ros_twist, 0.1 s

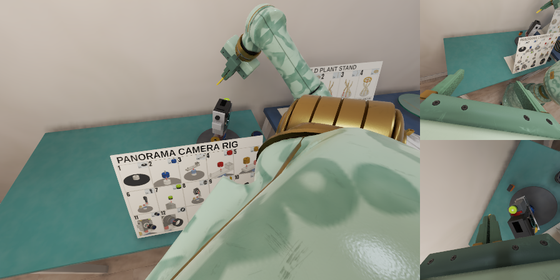R 363 -536 322, 54 -16 -82, -84 0 -55, 3. L 490 311 410, 23 -72 -65, -96 -29 -2, 110. Base. Head -54 50. Camera 93 -62 621, 37 -52 -77, -81 -58 0

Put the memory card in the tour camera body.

right_twist: {linear: {x: -0.039, y: 0.086, z: -0.020}, angular: {x: -0.73, y: 0.37, z: 1.56}}
right_gripper: {position: 0.000}
left_twist: {linear: {x: 0.000, y: 0.000, z: 0.000}, angular: {x: 0.00, y: 0.00, z: 0.00}}
left_gripper: {position: 0.110}
cmd_vel: {linear: {x: 0.000, y: 0.000}, angular: {z: 0.00}}
head: {pan: 0.00, tilt: 0.00}
